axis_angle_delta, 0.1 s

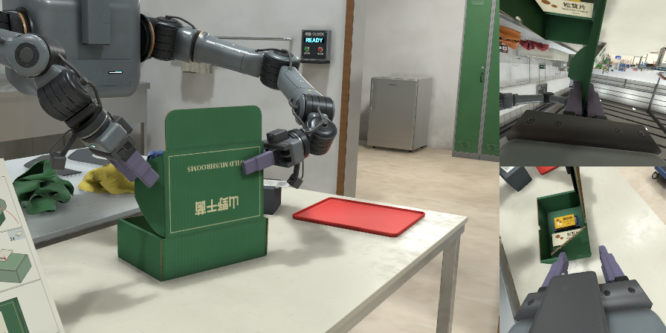R 569 -157 210, 8 67 -74, 100 -6 4, 61. L 590 81 205, -8 -97 -24, 99 -9 5, 11. Base. Camera 1584 -776 465, -74 65 -19, 65 76 3

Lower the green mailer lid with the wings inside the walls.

right position: -1.0 2.4 0.0; rotation: 0.95 -0.33 0.00 2.7; gripper: 6.1
left position: -0.1 0.0 0.0; rotation: 0.03 -0.71 0.71 0.7; gripper: 0.8
base: 0.0 0.0 0.0
